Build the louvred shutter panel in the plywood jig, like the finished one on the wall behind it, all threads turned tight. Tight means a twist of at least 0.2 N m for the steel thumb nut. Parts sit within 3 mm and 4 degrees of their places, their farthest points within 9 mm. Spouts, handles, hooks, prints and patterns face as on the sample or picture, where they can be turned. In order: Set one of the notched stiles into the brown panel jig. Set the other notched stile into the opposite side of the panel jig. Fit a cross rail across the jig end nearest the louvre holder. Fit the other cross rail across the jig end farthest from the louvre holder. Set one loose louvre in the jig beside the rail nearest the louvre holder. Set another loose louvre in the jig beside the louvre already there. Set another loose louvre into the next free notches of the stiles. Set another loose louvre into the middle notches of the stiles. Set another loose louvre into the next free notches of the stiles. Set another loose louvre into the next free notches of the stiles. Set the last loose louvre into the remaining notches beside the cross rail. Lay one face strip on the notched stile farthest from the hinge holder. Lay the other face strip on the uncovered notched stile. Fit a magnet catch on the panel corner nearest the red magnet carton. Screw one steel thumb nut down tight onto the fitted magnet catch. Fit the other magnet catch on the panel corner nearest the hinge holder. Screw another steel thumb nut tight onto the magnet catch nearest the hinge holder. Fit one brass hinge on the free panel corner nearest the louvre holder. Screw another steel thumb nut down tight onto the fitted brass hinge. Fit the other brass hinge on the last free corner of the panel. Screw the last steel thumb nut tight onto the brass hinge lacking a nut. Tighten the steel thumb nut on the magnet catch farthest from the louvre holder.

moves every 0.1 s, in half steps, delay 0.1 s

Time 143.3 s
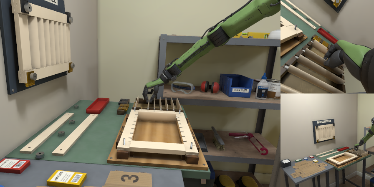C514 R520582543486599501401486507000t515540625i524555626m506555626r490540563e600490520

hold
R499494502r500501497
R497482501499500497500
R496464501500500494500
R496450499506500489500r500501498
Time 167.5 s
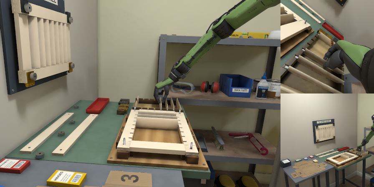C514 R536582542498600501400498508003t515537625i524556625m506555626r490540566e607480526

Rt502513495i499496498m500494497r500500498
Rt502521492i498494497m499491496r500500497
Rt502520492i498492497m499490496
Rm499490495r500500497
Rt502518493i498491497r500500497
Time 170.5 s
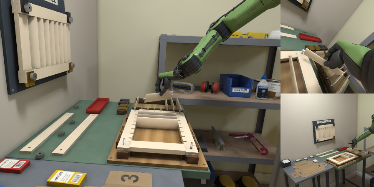C514 R530561502479595522444470577000t515539624i523555625m506554625r490543556e601486517

R488500420486532498500
R487498424484532497500
R488498425485532495500
R487498424485532493500
R485498422485532493500
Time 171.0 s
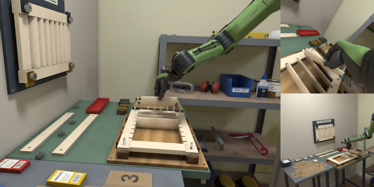C514 R527561481488598514470483594000t515539624i523555625m506554625r490543556e597500495

R484500419483532494500
R482504419483530494500
R489520429485528493500
R497534442487524494500
R503536459489516494500
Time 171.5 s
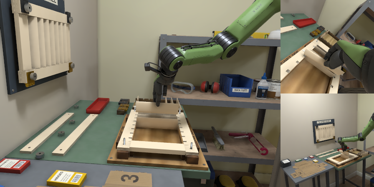C514 R523563459497600502498498600000t515539624i523555625m506554625r490543556e588502469

R504528474493510496500
R504516487
hold
hold
hold
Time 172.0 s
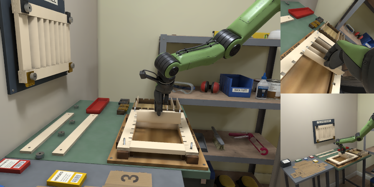C514 R523569452500600496507504600000t515540624i523555625m506554625r490543556e586500460

R500502500
R500512500t501517493e498510499
R500518500e498518499
R500514500e500516500
hold
hold
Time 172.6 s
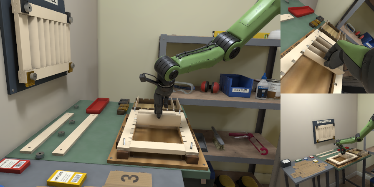C514 R523572452500600496507504600000t514539624i523555625m506554625r490543556e586503460

hold
hold
hold
R499502504
R496506505500498500500
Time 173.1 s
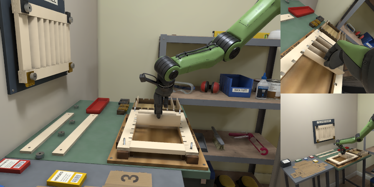C514 R523572453500600496507504600000t514539624i523555625m506554625r490543556e586503460

R496512505
R497518503497498501500
R499522502
R500524500497500501500
R500522500497500501500
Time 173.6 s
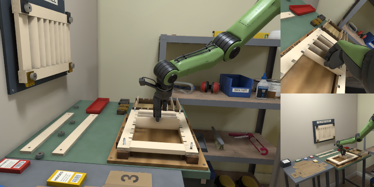C514 R523576454500600495506505600000t514539624i523555625m506554625r490543556e586503459

R502516501t500517494m499489494
R502510501498500499500
R500508500
hold
hold
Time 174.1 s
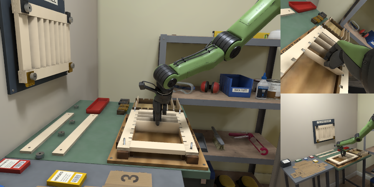C514 R523580454499600493506507600000t514539624i523554625m505554625r490543556e585502458

Rt501513495i499494497m500493496
Rt500504499i500498499m500497499
Rt500499500i500501500m500501500
Rt500498500i500502500m500502500
Rt500497500i500503500m500503500
Rt500497500i500504500m500504500
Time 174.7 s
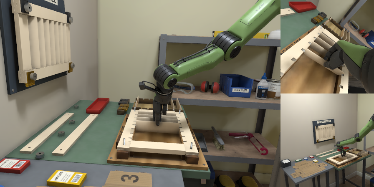C514 R523580454499600493506507600004t514537624i523556625m505556625r490543556e585502458

Rt500497500
Rt501498500r500498504
Rm501501500r500499505
Rm501501500r500499505
Ri501501500r500499506
